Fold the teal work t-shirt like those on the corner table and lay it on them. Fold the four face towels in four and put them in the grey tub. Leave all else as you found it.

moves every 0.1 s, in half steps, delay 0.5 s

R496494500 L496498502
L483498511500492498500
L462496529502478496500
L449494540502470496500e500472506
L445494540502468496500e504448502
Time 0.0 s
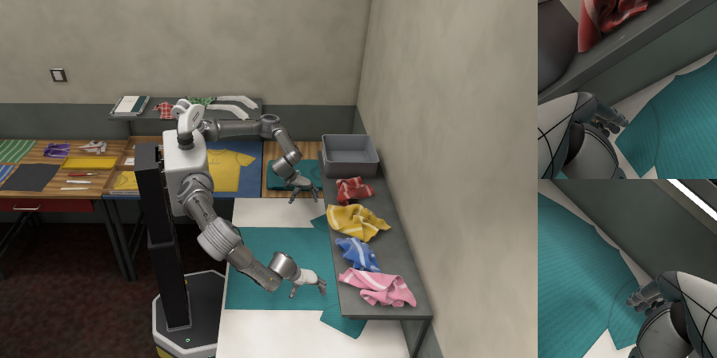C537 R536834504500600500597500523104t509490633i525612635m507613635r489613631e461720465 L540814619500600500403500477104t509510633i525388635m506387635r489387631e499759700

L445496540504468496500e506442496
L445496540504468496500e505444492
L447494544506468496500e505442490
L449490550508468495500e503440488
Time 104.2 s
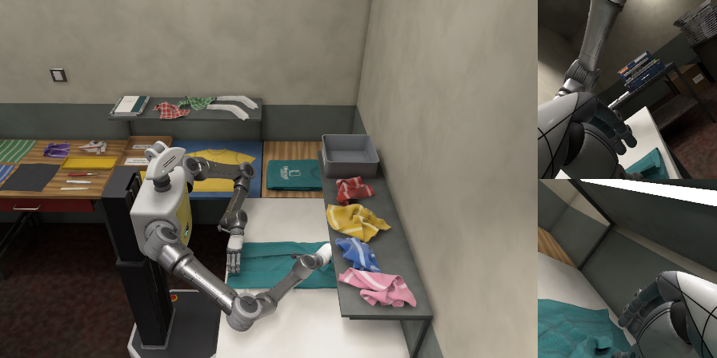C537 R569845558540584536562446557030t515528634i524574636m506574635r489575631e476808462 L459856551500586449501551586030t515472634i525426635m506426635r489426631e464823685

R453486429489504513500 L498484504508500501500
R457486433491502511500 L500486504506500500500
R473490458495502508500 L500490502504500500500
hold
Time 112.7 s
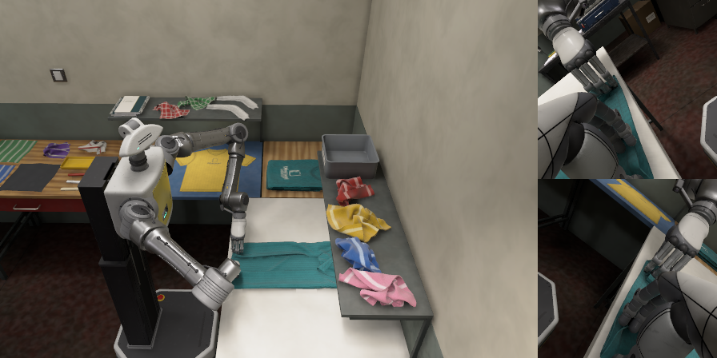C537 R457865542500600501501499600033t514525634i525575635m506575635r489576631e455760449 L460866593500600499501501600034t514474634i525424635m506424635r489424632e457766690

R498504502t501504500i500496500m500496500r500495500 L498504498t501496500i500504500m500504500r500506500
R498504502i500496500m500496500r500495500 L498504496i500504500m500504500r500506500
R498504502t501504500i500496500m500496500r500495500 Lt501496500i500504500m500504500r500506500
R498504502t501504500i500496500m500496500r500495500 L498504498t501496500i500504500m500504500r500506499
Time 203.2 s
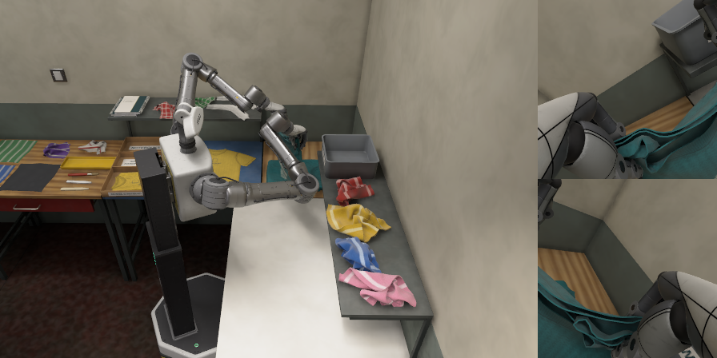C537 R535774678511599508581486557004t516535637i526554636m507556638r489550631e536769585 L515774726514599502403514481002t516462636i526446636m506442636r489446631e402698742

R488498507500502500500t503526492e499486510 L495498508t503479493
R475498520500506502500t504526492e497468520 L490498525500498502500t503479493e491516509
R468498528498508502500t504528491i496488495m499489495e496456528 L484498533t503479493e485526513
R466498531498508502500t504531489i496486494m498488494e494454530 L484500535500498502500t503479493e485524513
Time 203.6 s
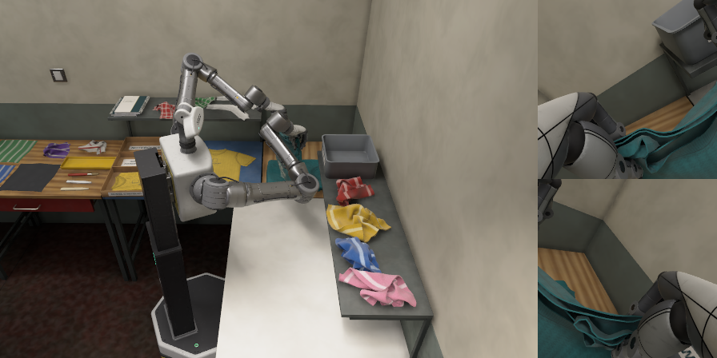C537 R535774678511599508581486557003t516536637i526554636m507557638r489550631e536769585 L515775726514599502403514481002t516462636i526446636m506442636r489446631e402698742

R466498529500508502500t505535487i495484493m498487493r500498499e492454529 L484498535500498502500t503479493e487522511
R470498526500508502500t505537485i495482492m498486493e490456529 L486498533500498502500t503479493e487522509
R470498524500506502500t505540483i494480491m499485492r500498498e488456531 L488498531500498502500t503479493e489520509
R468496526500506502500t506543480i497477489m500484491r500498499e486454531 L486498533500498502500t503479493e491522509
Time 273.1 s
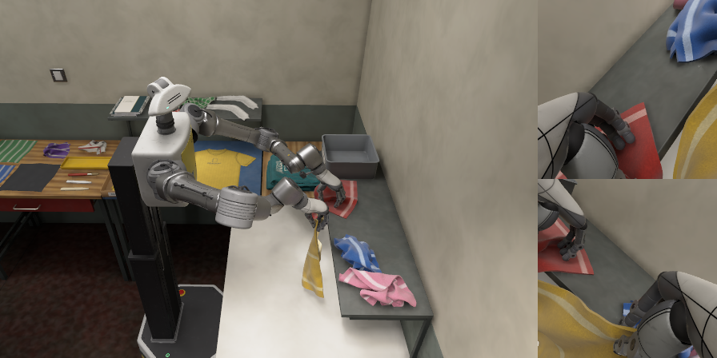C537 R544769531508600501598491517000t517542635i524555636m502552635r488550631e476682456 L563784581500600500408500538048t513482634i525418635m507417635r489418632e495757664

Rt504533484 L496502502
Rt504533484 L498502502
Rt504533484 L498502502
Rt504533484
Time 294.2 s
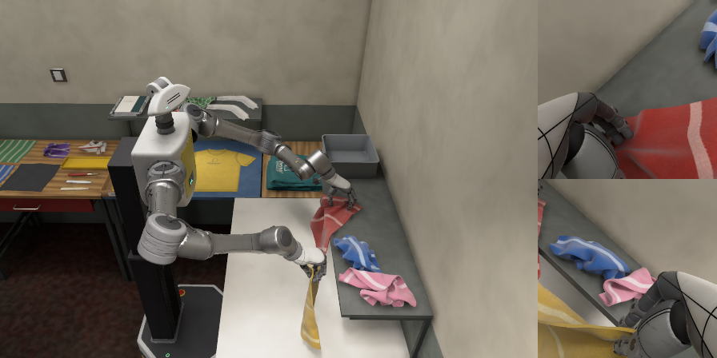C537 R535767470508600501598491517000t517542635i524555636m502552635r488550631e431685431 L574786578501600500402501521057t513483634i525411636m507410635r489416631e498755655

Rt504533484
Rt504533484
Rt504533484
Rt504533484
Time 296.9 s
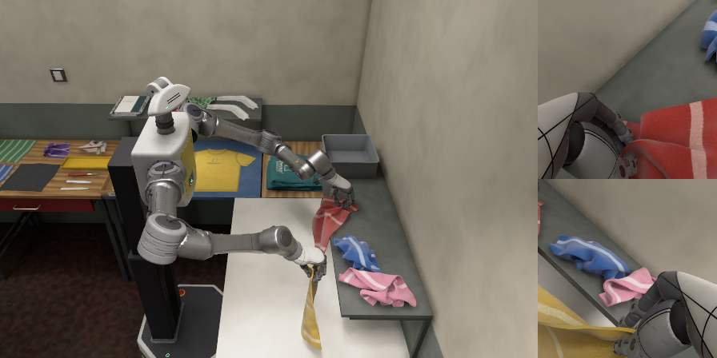C537 R535767470509600501598491517000t517542635i524555636m502552635r488550631e430685431 L575786578501600500402501521003t519450628i525432634m507429633r489427631e498755655

Rt504533484 Lt500486494i498516495
Rt504533484 Lt501485493i498516494m499507498r500503499
Rt504533484 Lt501484493i498517494
Rt504533484 Lt501484493m500508498
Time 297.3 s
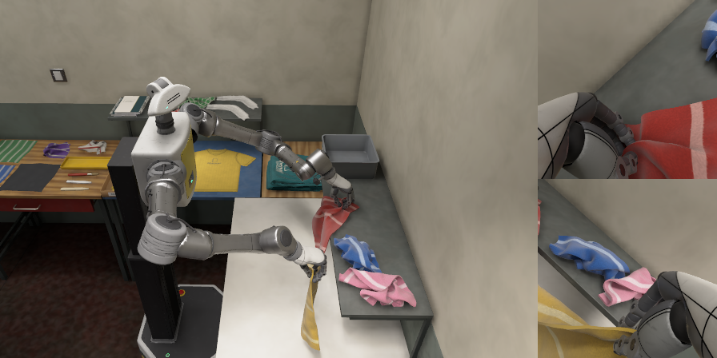C537 R535767470508600501598491517000t517542635i524555636m502552635r488550631e430685431 L575786578501600500402501521002t519450628i525433634m506431633r489432632e498755655

Rt504533484 Lt501484493r500502500
Rt504533484 Lt501483492i497517493
Rt504533484 Lt501483492i497518493m499508497r500502500
Rt504533484 Lt501483492
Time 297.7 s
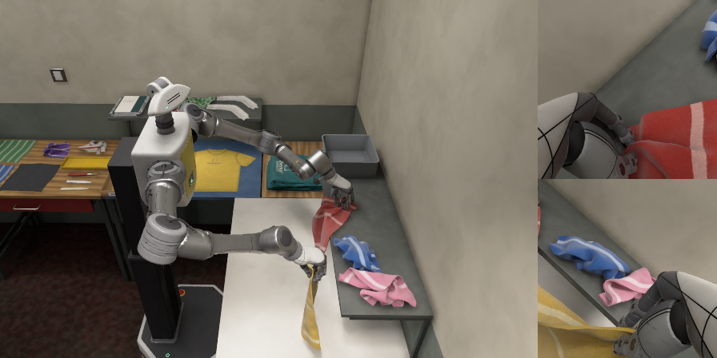C537 R535767470508600501598491517000t517542635i524555636m502552635r488550631e430685431 L575786578501600500402501521001t519450629i525433635m506432634r489435631e498755655

Rt504533484 Lt501483492
Rt504533484 Lt501483492m500509497
Rt504533484 Lt501483492
Rt504533484 Lt501482492r500501500
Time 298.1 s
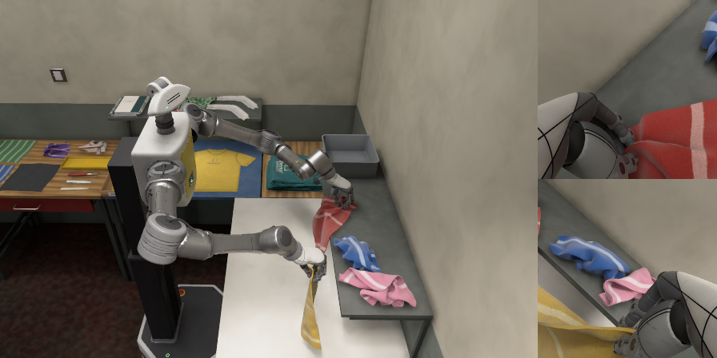C537 R535767470508600501598491517000t517542635i524555636m502552635r488550631e430685431 L575786578501600500402501521001t519450629i525434635m507432635r489436632e498755655

Rt504533484 Lt501482492
Rt504533484 Lt501482491
Rt504533484 Lt501482491i497519493r500502500
Rt504533484 Lt501482491
Rt504533484 Lt501482491
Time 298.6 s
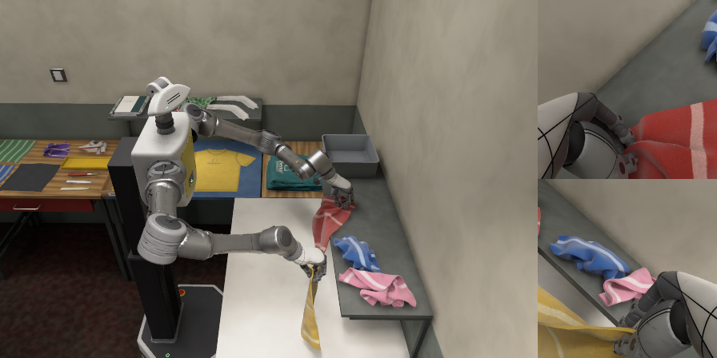C537 R535767470508600501598491517000t517542635i524555636m502552635r488550631e431685431 L575786578501600500402501521001t519450630i525434635m506433635r489437631e498755655

Rt504533484 Lt501482491m500510496
Rt504533484 Lt501481491
Rt504533484 Lt501481491
Rt504533484 Lt501481491
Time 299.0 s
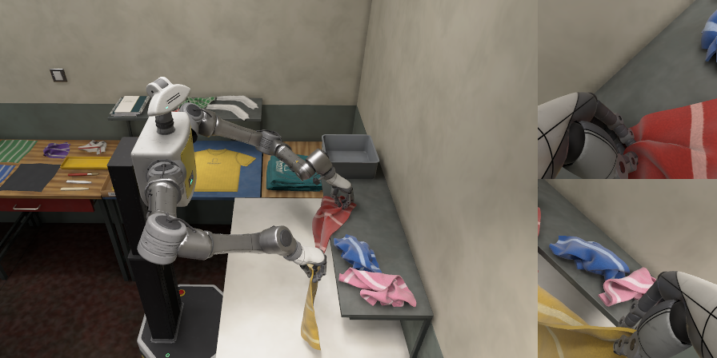C537 R535767470509600501598491517000t517542635i524555636m502552635r488550631e431685431 L575786578501600500402501521000t519450630i525433636m506433635r489438632e498755655

R495496492t504533484 Lt501481491
R490492477t504533484 L498500502t501481490i498520492
R485490465t504533484 L496498502t501481490
R483488461t504533484 L496496502t501481490
R483488459t504533484 L496494504t501481490
R483488459t504533484 L496494504t501481490
R483488461t504533484 L496494504t501481490
R483488463t504533484 L496494504t501481490
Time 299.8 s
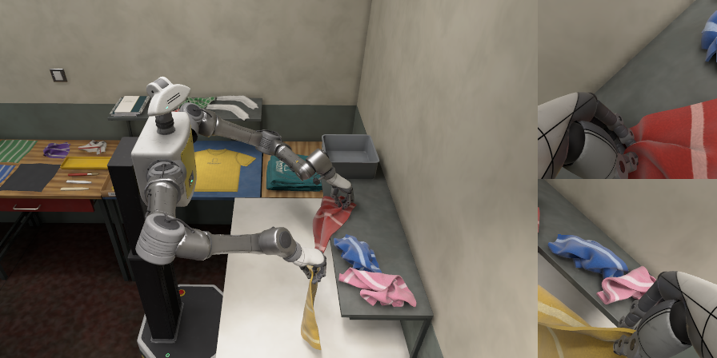C537 R534766467509600501598491517000t517542635i524555636m502552635r488550631e429685430 L575786578501600500402501521000t519450630i525434636m507433635r489438632e498755655

R485488461t504533484 L496494504t501481490
R485488459t504533484 L498494504t501481490
R488490469t504533484 Lt501481490
Rt504533484 L498496502t501481490
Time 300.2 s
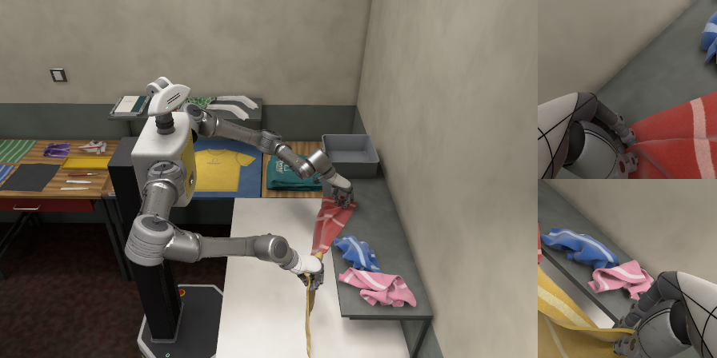C537 R531764458509600501598491517000t517542635i524555636m502552635r488550631e422685429 L575785579501600500402500521000t519450630i527434636m507433635r489439632e498755655

Rt504533484 Lt501481491
R496498502t504533484 Lt501481491
R496498502t504533484 Lt501481490
Rt504533484 Lt501481490r500501500
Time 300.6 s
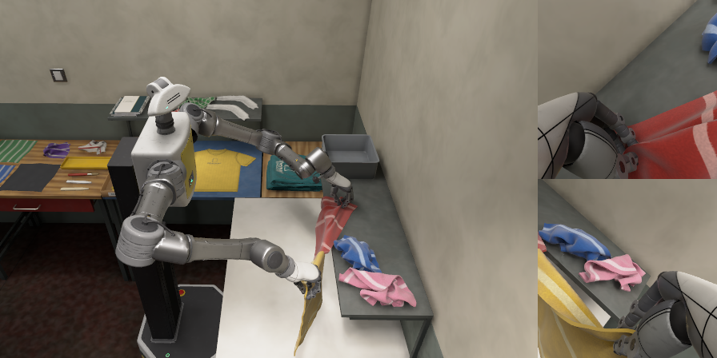C537 R528762449509600501598491517000t517542635i524555636m502552635r488550631e416685429 L574784579500600500402500521000t519450630i527434636m507433635r489439632e498755655

Rt504533484 Lt501481490
Rt504533484 Lt501481490
Rt504533484 Lt501481491
Rt504533484 Lt501481491
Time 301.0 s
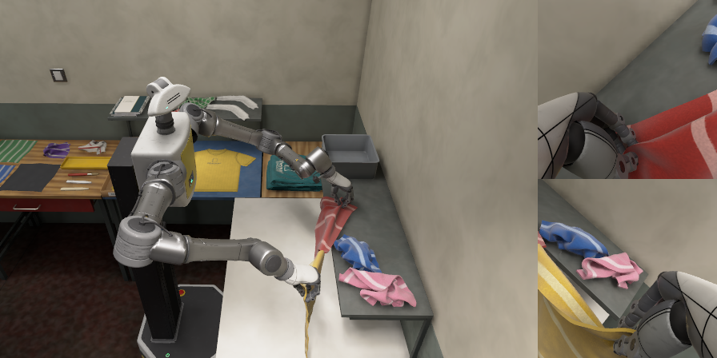C537 R528762447509600501598491517000t517542635i524555636m502552635r488550631e415685429 L575784579500600500402500521000t519450630i527434636m507433635r489439632e498755655

Rt504533484 L496498504t501481490
Rt504533484 Lt501481490
Rt504533484 Lt501481490
Rt504533484 Lt501481490
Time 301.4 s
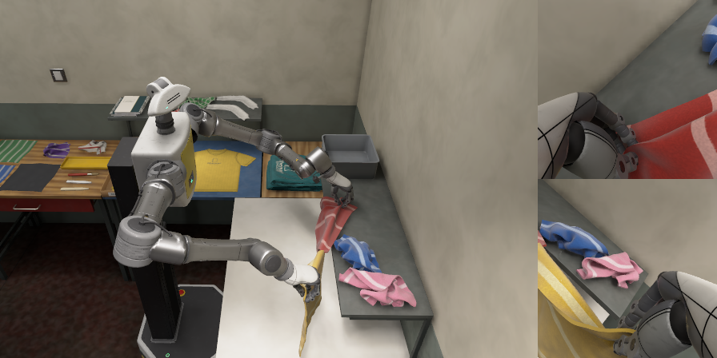C537 R528762447509600501598491517000t517542635i524555636m502552635r488550631e415685429 L574784579500600500402500521000t519450630i527434636m507433635r489439632e498755655

Rt504533484 Lt501481490
Rt504533484 Lt501481490
Rt504533484 Lt501481491
Rt504533484 Lt501481491
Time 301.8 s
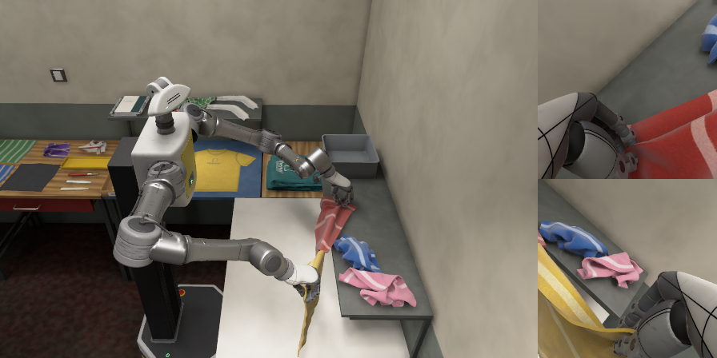C537 R528762447509600501598491517000t517542635i524555636m502552635r488550631e415685429 L574784579500600500402500521000t519450630i527434636m507432635r489439632e498755655

Rt504533484 Lt501481490
Rt504533484 Lt501481490m499511496
Rt504533484 Lt501481490
Rt504533484 Lt501481491
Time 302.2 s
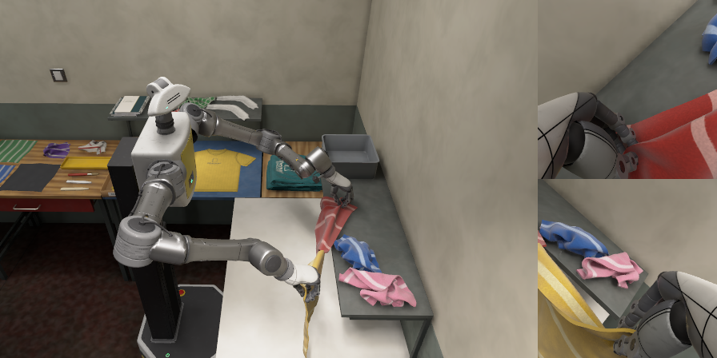C537 R528762447509600501598491517000t517542635i524555636m502552635r488550631e415685429 L574784579500600500402500521000t519450630i527434636m507432635r489439632e498755655

Rt504533484 Lt501480490
Rt504533484 Lt501480490
Rt504533484 Lt502480490
Rt504533484 Lt502480490
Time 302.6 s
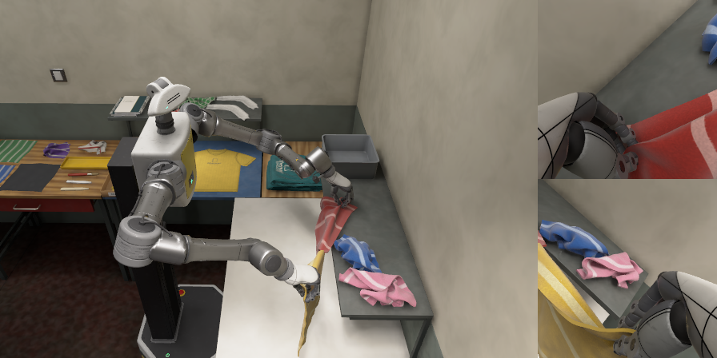C537 R528762447509600501598491517000t517542635i524555636m502552635r488550631e415685429 L574784579500600500402500521000t519450630i527434636m507432635r489439632e498755655

Rt504533484 Lt502480490
Rt504533484 Lt501480490
Rt504533484 Lt501480490
Rt504533484 Lt502480490
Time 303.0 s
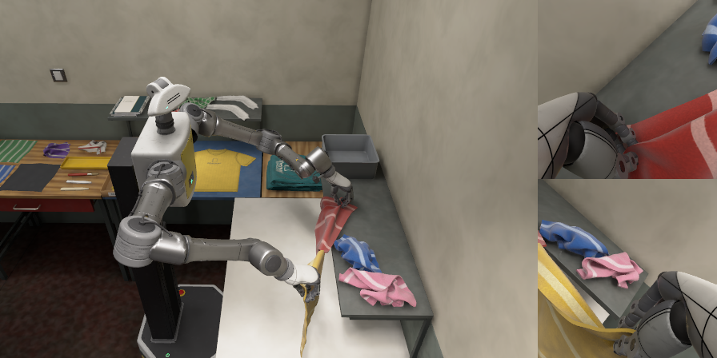C537 R528762447509600501598491517000t517542635i524555636m502552635r488550631e415685429 L574784579500600500402500521000t519450630i527434636m506433636r489439632e498755655

Rt504533484 Lt502480490
Rt504533484 Lt502480490
Rt504533484 Lt501480490
Rt504533484 Lt501480490
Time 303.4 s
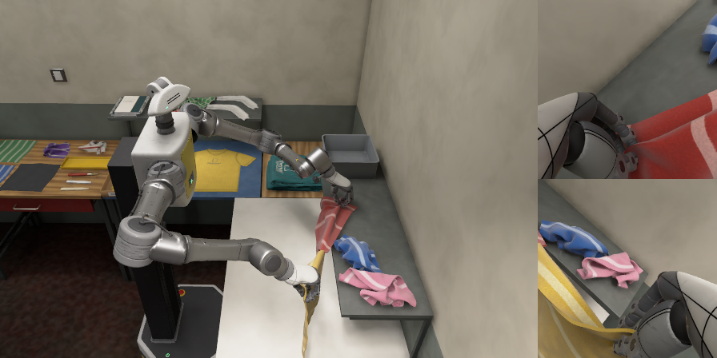C537 R528762447509600501598491517000t517542635i524555636m502552635r488550631e415685429 L574784579500600500402500521000t519450630i527434636m506433636r489439632e498755655

Rt504533484 Lt502480490
R496496500t504533484 Lt502480490
R493496492t504533484 Lt502480490
R491494487t504533484 Lt501480490
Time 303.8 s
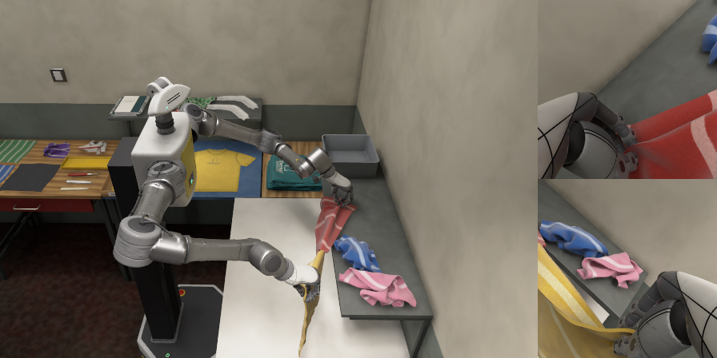C537 R528762447509600501598491517000t517542635i524555636m502552635r488550631e415685429 L574784579500600500402500521000t519450630i527434636m506433636r489439632e498755655

R491494483t504533484 Lt501480490
R491494483t504533484 Lt501480490
R491494485t504533484 Lt501480490
R491494487t504533484 Lt501480490
Rt504533484 Lt501480490
R496496496t504533484 Lt501480490
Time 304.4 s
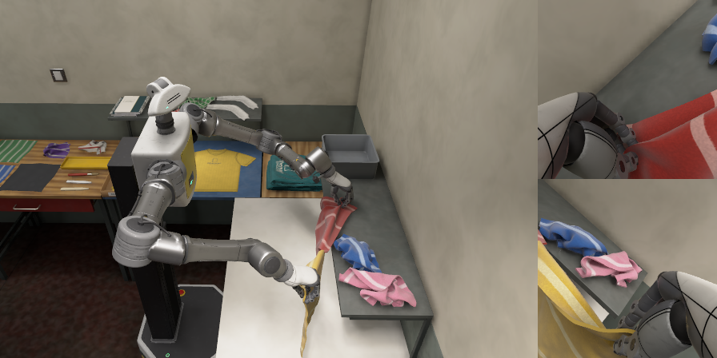C537 R527762446509600501598491517000t517542635i524555636m502552636r488550631e414686429 L574784579500600500402500521000t519450630i527434636m506433636r489439632e498755655

Rt504533484 Lt501480490
Rt504533484 Lt501480490
Rt504533484 Lt501480490
Rt504533484 Lt501480490
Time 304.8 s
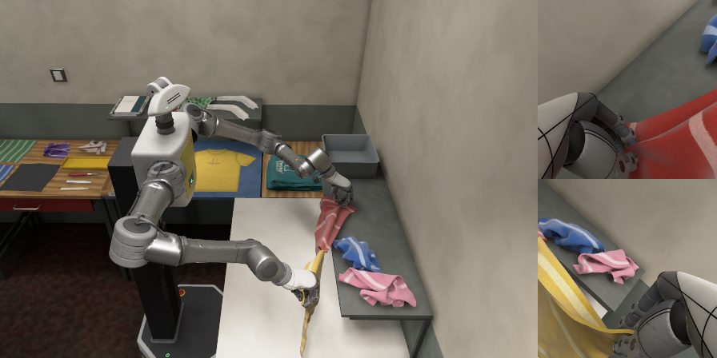C537 R526761442509600501598491517000t517542635i524555636m502552636r488550631e412686429 L574784579500600500402500521000t519450630i527434636m506433636r489440632e498755655

Rt504533484 Lt501480490
Rt504533484 Lt501480490
Rt504533484 Lt501480490
Rt504533484 Lt501480490
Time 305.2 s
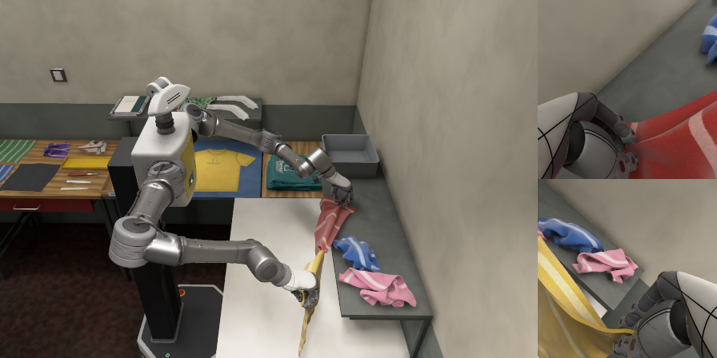C537 R526761442509600501598491517000t517542635i524555636m502552636r488550631e412686429 L574784579500600500402500521000t519450630i527434636m506433636r489440632e498755655

Rt504533484 Lt501480490
Rt504533484 Lt501480490
R496496498t504533484 Lt501480490
R493496492t504533484 Lt501480490
R491494485t504533484 Lt501480490
R491494483t504533484 Lt501480490
R491494483t504533484 Lt501480490
R491494481t504533484i495479490 Lt501480490
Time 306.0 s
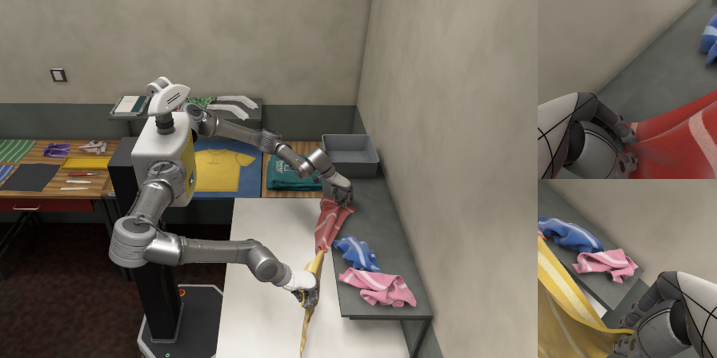C537 R526761442509600501598491517000t517542635i524555636m502552636r488550631e412686429 L574784578500600500402500521000t519450630i527434636m506433636r489440632e498755655

R491494483t504533484 Lt501480490
Rt504533484 Lt501480490
R494496494t504532484 Lt501480490
Rt504532484 Lt501480490
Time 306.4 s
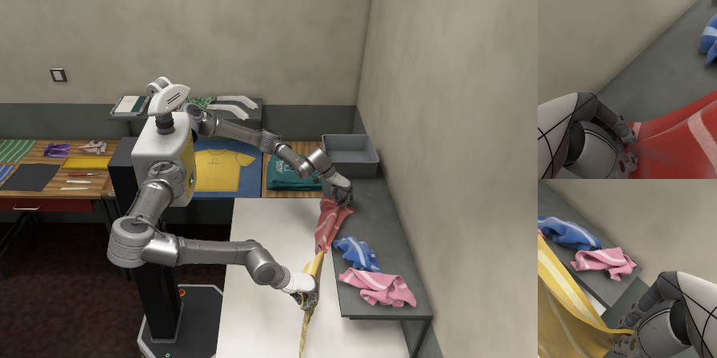C537 R525761439509600502598491517000t517542635i524555636m502552636r488550631e411686429 L574784578500600500402500522000t519450630i527434636m506433636r489440632e498755655

Rt504532484 Lt501480490
Rt504532484 Lt501480490
Rt504532484 Lt501480490
Rt504532484 Lt501480490
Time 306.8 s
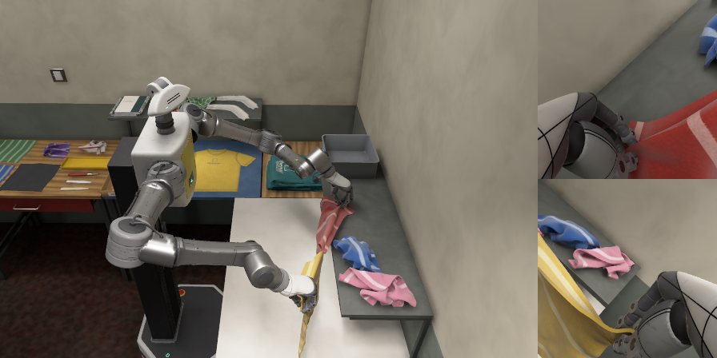C537 R524760436509600502598491517000t517543634i526555636m502553636r488550631e410686429 L574784578500600500402500522000t519449630i527434636m506432636r489440632e498755655

Rt504532484 Lt501480490
Rt504532484 Lt501480490
Rt504532484 Lt501480490
Rt504532484 Lt501480490
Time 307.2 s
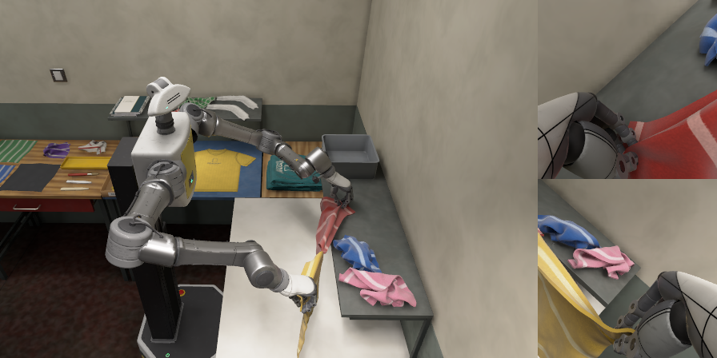C537 R524760436509600502598491517000t517543634i527555636m502553636r488550631e410686429 L574784578500600500402500522000t519449630i527434636m506432636r489440632e498755655

Rt504532484 Lt501480490
Rt504532484 Lt501480490
Rt504532484 Lt501480490
R493496492t504532484 Lt501480490
R489494483t504532484 Lt501480490
R486492475t504532484 Lt501480490
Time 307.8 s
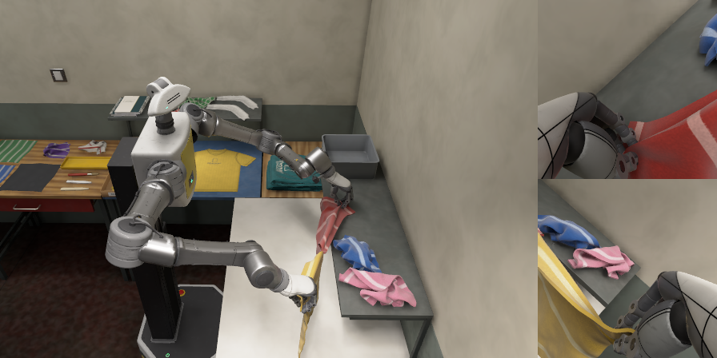C537 R524760436509600502598491517000t517543634i527555636m502553636r488550631e410686429 L574784578500600500402500522000t519449630i527434636m506432636r489440632e498755655

R486492469t504532484 Lt501480490
R486494471t504531484i493479490 Lt501480490r500501499
Rt504531484 Lt501480490
Rt504531485 Lt501480490
Rt504530485 Lt501480490
Rt504530485 Lt501480490
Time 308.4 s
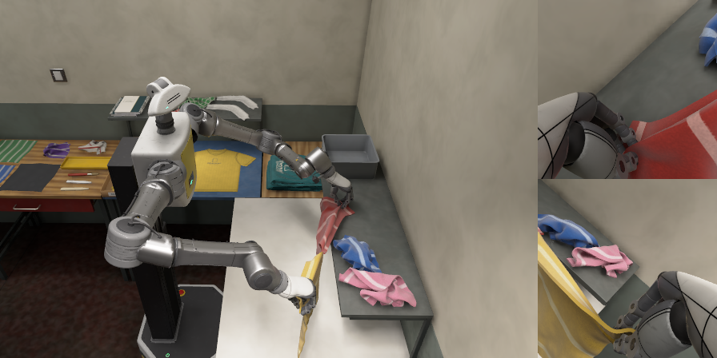C537 R523760434509600502598491517000t517544634i527555636m502553637r488550631e409686429 L574784578500600499402500522000t519449630i528434636m506432636r489440632e498755655

Rt504530485 Lt501480490
Rt504530485 Lt501480490
Rt504530485 Lt501480490
Rt504530485 Lt501480490
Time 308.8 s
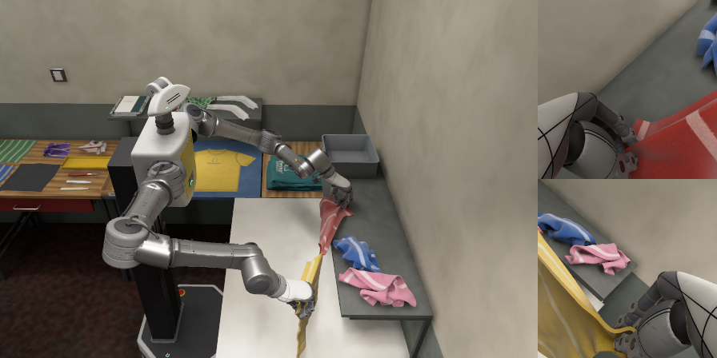C537 R522759431509600502598491517000t518545634i527557636m502554637r488550631e408686429 L574783577500600499403501522000t519449630i528434636m506432636r489441631e498755655

Rt504530485 Lt501480490
Rt504530485 Lt501480490
Rt504530485 Lt501480490
Rt504530485 Lt501480490
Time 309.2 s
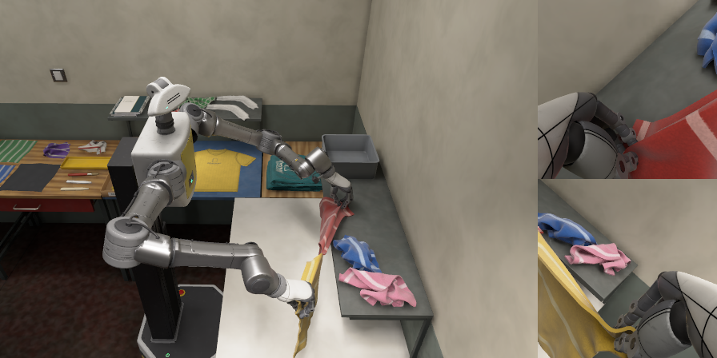C537 R522759431509600502598491517000t518545634i527557637m502554637r488550631e408686429 L574783577500600499403501522000t519449630i528434636m506432636r489441631e498755655

Rt504530485 Lt501480490
Rt504530485 Lt501480490
Rt504530485 Lt501480490
Rt504530485 Lt501480490
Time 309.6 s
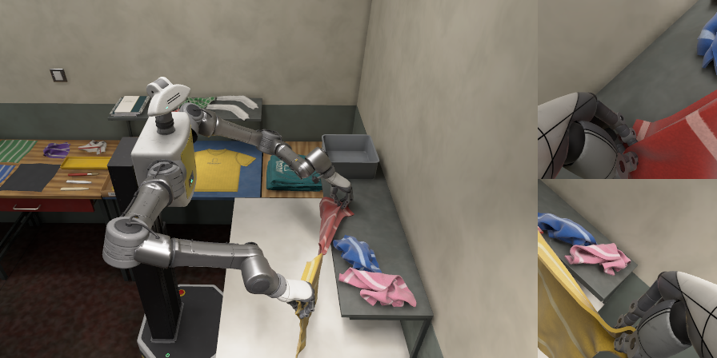C537 R522759431509600502598491517000t518545634i527557637m502554637r488550631e408686429 L574783577500600499403501522000t519449630i528434636m506432636r489441631e498755655

Rt504530485 Lt501480490
Rt504530485 Lt501480490
Rt504530485 Lt501480490
Rt504530485 Lt501480490
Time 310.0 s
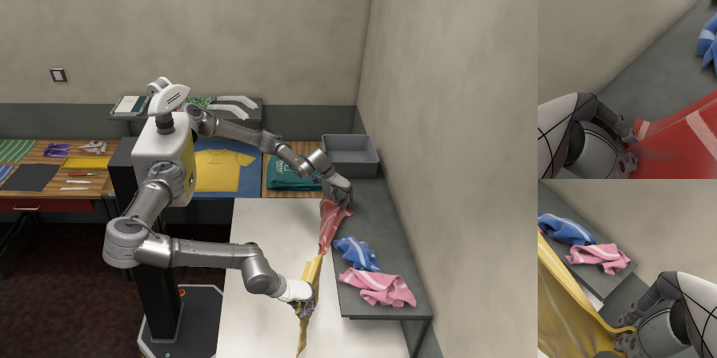C537 R522759431509600502598491517000t518545634i527557637m502554637r488550631e408686429 L574783577500600499403501522000t519449630i528434636m506432636r489441631e498755655

Rt504530485 L503500518t501480490
Rt504530485 L513498545t501480490
Rt504530485 L524494584t501480490
Rt503530485 L524496586t502480490
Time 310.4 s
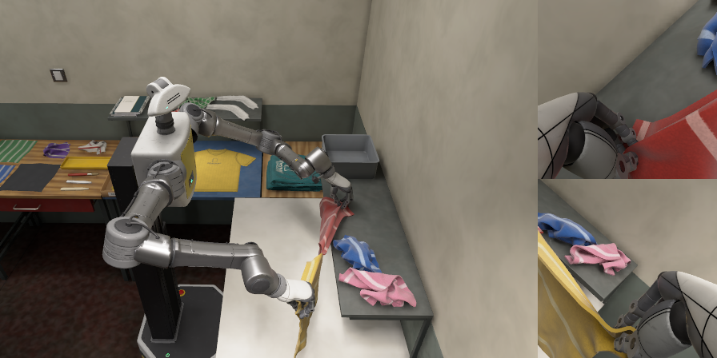C537 R522759431509600502598491517000t518545634i527557637m502554637r488550631e408686429 L574783577500600499403501522000t519449630i528434636m506432636r489441631e498755655

Rt503529485 L514500555t501481491i494519493
R491496485t503527486 Lt501481491
Rt503525486 Lt501481490m500509496
Rt502523487 Lt501481490i495521492
Rt502521488i489466487 Lt501481490
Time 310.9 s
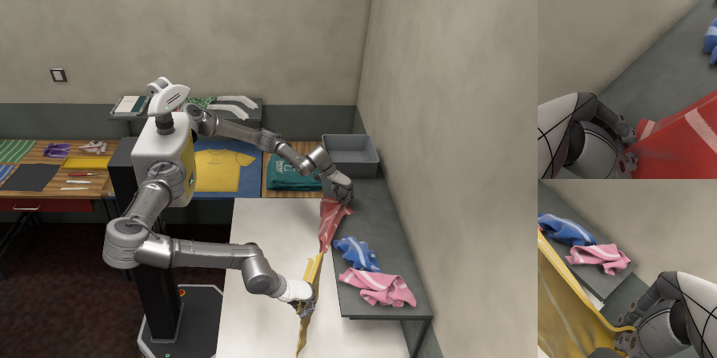C537 R522760431509600503598491517000t518546634i527558637m502554637r488550631e408686429 L576783583500600499403501522000t519448630i528435635m506435635r489441631e498754659

Rt502520489 Lt501481490
Rt502520489 Lt501481490
Rt502520489 Lt501481490
Rt502519489 Lt501481490
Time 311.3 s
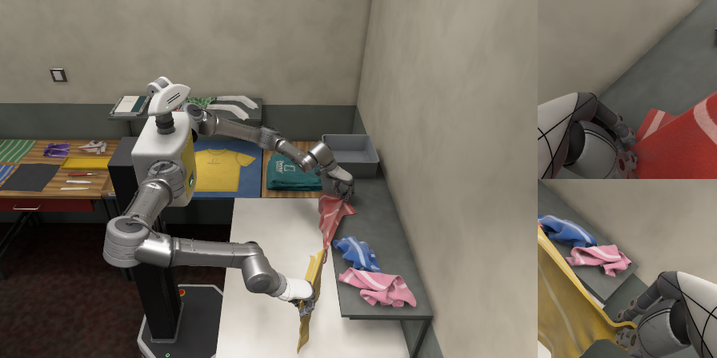C537 R522759432509600503598491517000t519553631i531567639m502552636r488549631e408686429 L577782587500600499403501523000t519448630i526433636m506435635r489441631e497754661

Rt502519489 Lt501481490
Rt502519489 Lt501481490
Rt502519489 Lt501481490
Rt502519489 Lt501481490
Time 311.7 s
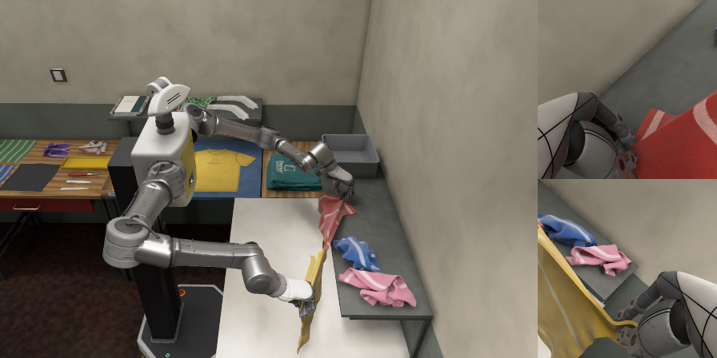C537 R522759432509600503598491518000t519554631i531569639m502552636r489549631e408686429 L577782587500600499403501523000t519448630i525433636m507435635r489441631e497754661

Rt502519489 Lt501481490
Rt502519489 Lt501481490
Rt502519489 Lt501481490
Rt502519489 Lt501481490
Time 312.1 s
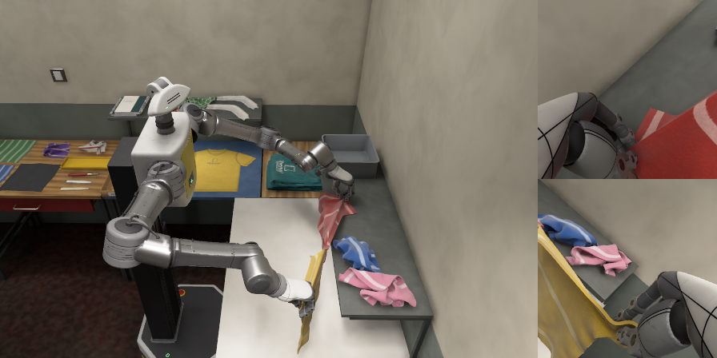C537 R522759432509600503598491518000t520555631i531569639m502552636r489549631e408686429 L577782587500600499403501523000t519448630i525433636m507435635r489441631e497754661

Rt502519489 Lt501481490
Rt502519489 Lt501481490
Rt502519489 Lt501481490
Rt502519489 Lt501481490
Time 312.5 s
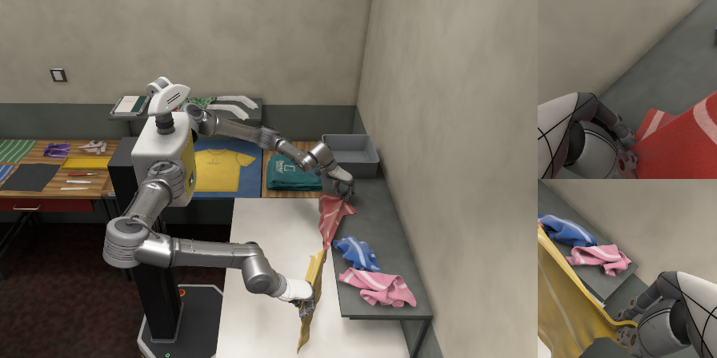C537 R522759432509600503598491518000t520555631i531569639m502552636r489549631e408686429 L577782587500600499403501523000t519448630i525433636m507435635r489441631e497754661

Rt502519489 Lt501481490
R499498508t502519489 Lt501481490
R509502539t502519489 Lt501481490
R517504563t502519489 Lt501481490
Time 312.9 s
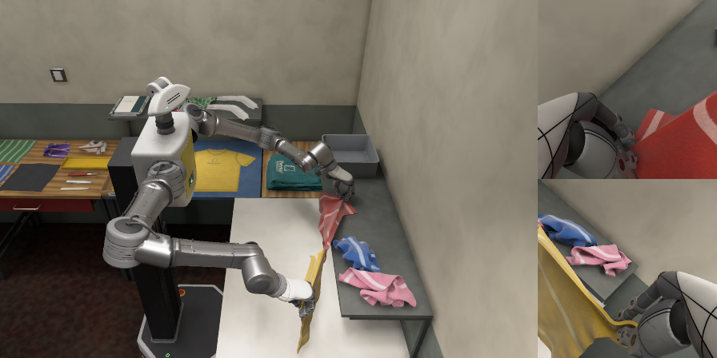C537 R522759432509600503598491518000t520555631i531569639m502552636r489549631e408686429 L577782587500600499403501523000t519448630i525433636m507435635r489441631e497754661

R519504575t501519489 Lt501481490
R520504581t501519489 Lt501481490
R518504581t502519489 Lt501481490
R516508583t502520489 Lt501481490
